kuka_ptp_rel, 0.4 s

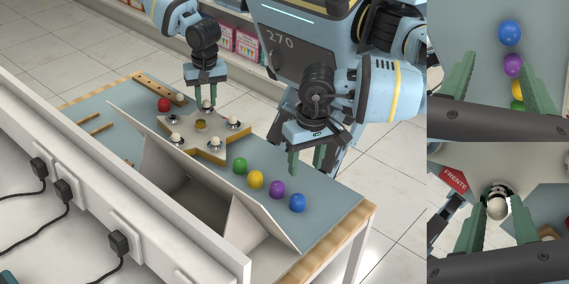R joints 131 32 -112 129 -88 70 36, 358 -108 69, -1 1 -100, 84 -54 -1, 29. L joints 126 61 -99 120 94 -87 -54, 432 283 118, 0 0 -100, 92 -39 1, 51. Torso joints 415. Base. Camera 1117 694 809, -55 -56 -62, -71 71 -1

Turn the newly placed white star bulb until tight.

R: PTP_REL {A1 -0.29, A2 0.13, A3 0.50, A4 0.19, A5 -0.34, A6 0.41, A7 -50.85}
L: PTP_REL {A1 0.06, A2 0.06, A3 0.04, A4 0.02, A5 0.04, A6 -0.04, A7 -0.03}
